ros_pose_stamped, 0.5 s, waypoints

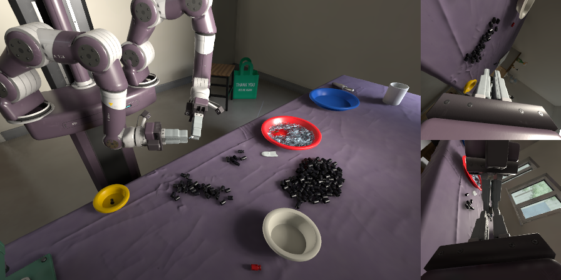R 365 176 879, 56 83 -7, 24 -9 97, 16. L 381 213 879, 66 -62 -44, 52 -5 85, 11. Camera 884 -120 1313, -62 49 -61, 63 78 -2
right_pose: {position: {x: 0.3648, y: 0.1762, z: 0.8792}, orientation: {x: 0.300, y: 0.666, z: 0.673, w: 0.116}}
right_gripper: {position: 0.0157}
left_pose: {position: {x: 0.3809, y: 0.2132, z: 0.8786}, orientation: {x: 0.713, y: 0.459, z: 0.128, w: 0.515}}
left_gripper: {position: 0.0105}

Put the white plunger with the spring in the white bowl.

right_pose: {position: {x: 0.3650, y: 0.1644, z: 0.8779}, orientation: {x: 0.300, y: 0.665, z: 0.673, w: 0.116}}
left_pose: {position: {x: 0.3810, y: 0.2131, z: 0.8786}, orientation: {x: 0.713, y: 0.458, z: 0.127, w: 0.515}}
left_gripper: {position: 0.0003}
